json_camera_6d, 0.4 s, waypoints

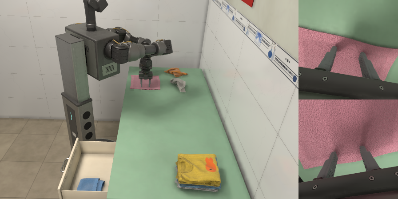R -31 -117 2140, -3 85 53, 100 2 3, 53. L -34 -218 2300, -3 85 53, 100 2 3, 52. Base. Camera 1838, 3 -85 -53
{"right": {"position": [-0.031, -0.117, 2.140], "rotation": [-0.015, -0.527, 0.850, 0.999, 0.017, 0.028], "gripper": 0.053}, "left": {"position": [-0.034, -0.218, 2.300], "rotation": [-0.015, -0.534, 0.845, 0.999, 0.019, 0.030], "gripper": 0.052}, "base": [0.000, 0.000, 0.000]}

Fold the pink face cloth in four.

{"right": {"position": [-0.032, -0.108, 2.146], "rotation": [-0.015, -0.528, 0.849, 0.999, 0.017, 0.028], "gripper": 0.053}, "left": {"position": [-0.034, -0.208, 2.305], "rotation": [-0.013, -0.535, 0.845, 0.999, 0.019, 0.028], "gripper": 0.052}, "base": [0.000, 0.000, 0.000]}
